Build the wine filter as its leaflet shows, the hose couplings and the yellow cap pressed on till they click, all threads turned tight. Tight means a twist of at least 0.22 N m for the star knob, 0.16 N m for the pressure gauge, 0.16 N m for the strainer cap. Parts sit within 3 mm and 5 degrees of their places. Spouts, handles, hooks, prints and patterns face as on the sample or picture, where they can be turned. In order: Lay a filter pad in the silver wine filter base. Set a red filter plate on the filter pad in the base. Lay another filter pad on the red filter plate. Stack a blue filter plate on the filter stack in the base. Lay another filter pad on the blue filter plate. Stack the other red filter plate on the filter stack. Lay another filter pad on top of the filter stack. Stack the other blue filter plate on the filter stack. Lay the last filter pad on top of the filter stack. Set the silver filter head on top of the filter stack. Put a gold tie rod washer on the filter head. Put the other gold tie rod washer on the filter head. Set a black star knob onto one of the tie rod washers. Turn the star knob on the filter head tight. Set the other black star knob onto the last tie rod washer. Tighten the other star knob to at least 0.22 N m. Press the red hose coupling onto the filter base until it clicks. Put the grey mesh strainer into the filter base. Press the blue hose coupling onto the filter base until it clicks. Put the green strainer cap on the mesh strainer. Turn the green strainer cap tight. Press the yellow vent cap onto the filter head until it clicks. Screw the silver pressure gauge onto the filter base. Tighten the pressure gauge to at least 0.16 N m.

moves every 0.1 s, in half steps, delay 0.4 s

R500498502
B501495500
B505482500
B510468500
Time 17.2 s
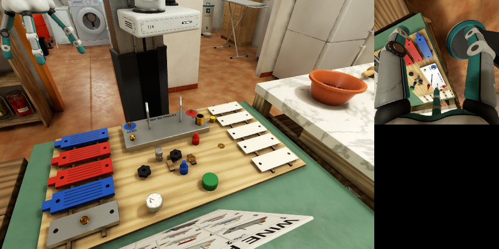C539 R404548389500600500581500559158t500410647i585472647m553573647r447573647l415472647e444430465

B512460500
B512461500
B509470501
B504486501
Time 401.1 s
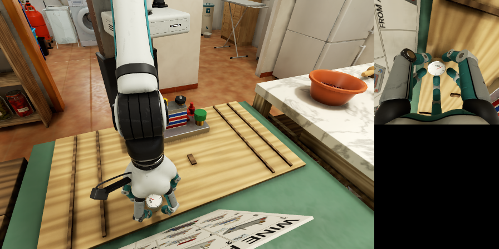C539 R483609311500600501533500594048t500468646i530490646m519526647r481526647l469490646e465490394

Rt500504500i496501500m497496500r503496500l504502500
Rt500504500i496501500m497496500r503496500l504502500
Rt500504500i496501500m497496500r503496500l504502500
Rt500499500i500501500m500500499r500499500l505501500
Rt500505498i494502497m495494496r505494496l506502497
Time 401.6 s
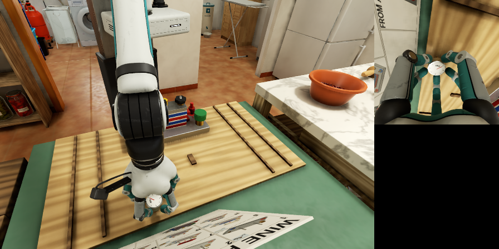C539 R483609311500600500533500594040t500472646i527491646m516523647r483523647l473491646e465490394

Rt500513494i483506491m489484490r511485490l517505491
Rt500521489i473508483m483476483r517477483l526508483
Rt500521488i472509482m482476482r517476482l527509482
R498492502i473509483r517477483l526509483
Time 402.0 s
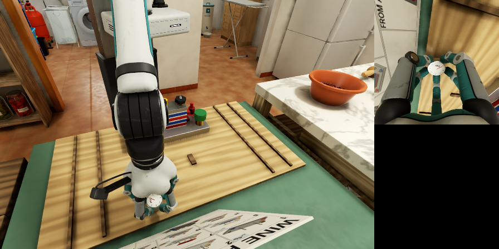C539 R483609311500600500533500594036t500474647i525492647m515521647r485521647l476492647e465490394

R498482506500502500500
R496472510500508500500
R489468526498522500500
R476470551500540500500
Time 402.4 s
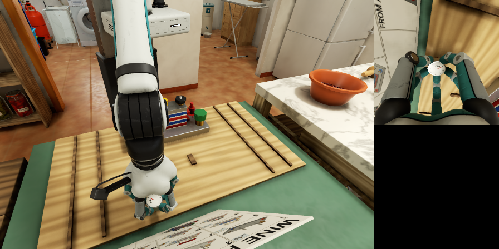C539 R483609311500600500533500594032t500476646i523492646m514519646r486519646l478493646e465490394

R467472573500558500500
R461476588500570500500
R458478594500574500500
R458480596502576500500
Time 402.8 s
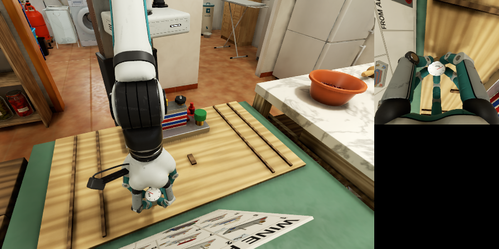C539 R482605314500600500541500591032t500476646i523492646m514519646r486519646l478493646e465483396

R458482596502578500500
R458484596502580500500
R458486596502578500500
R460486592502574500500
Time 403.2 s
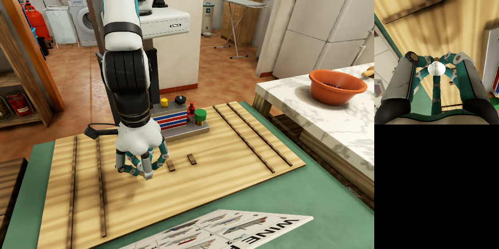C539 R474600332500600499580500560032t500476646i523493646m514519646r486519646l478493646e461465404

R463488579502564500500
R472492561502550500500
R482496541500534502500
R489498522500518502500
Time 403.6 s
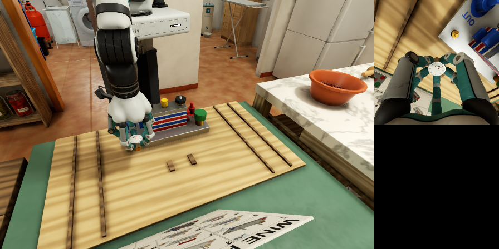C539 R465596353500600500600500505032t500476646i523493646m514519646r486519646l478493646e456452414

R494500510502508500500
R498500504
hold
hold
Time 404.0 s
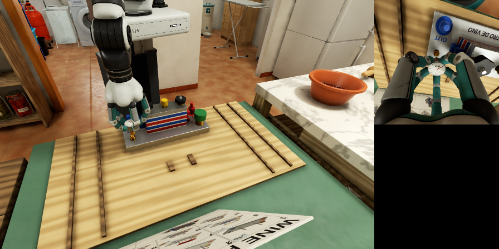C539 R459595366500600500594500466032t500476646i523493646m514519646r486519646l478493646e453446420

hold
R498500500498498500500
R498504500
R498506500500498500500
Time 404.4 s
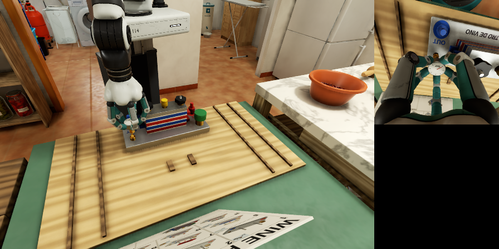C539 R458595368500600501593500463032t500476646i523493646m514519646r486519646l478493646e453446420

R498508500500498500500
R498510502m483476483
R500510502
R500508502
R500506502
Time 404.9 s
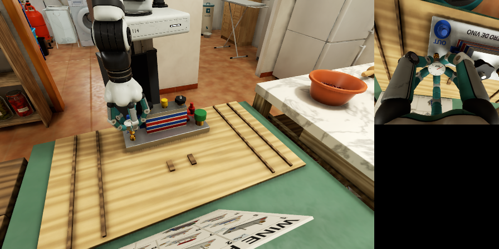C539 R458596367500600500593500464032t500476646i523493646m514519646r486519646l478493646e453446420

hold
hold
R500500502500512500500
R500500502500522500500
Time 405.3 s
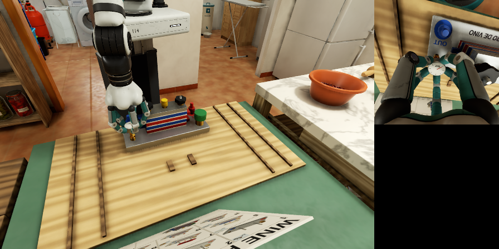C539 R458599367500600500593500464032t500476646i523492646m514519646r486519646l478493646e453448418

hold
R500500502500504500500
hold
hold
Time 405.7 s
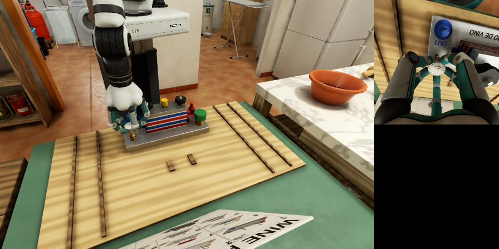C539 R458599367500600500592500461032t500476646i523492646m514519646r487519646l477493646e453448418

Rt500511495i486505493m491487493r509488493l514504493
Rt500501500i499500500m500499500r500499500l501500500
R500500502500498500500t500499500i501500500m500501500r500501500l499500500
hold
R500494502t500500499i500500499m500500499r500500499l500500499
R498486502500502498500t500500499i501500500m501501500r500501500l500500499
R498480502t500496500i504499500m503503500r498503500l497499500
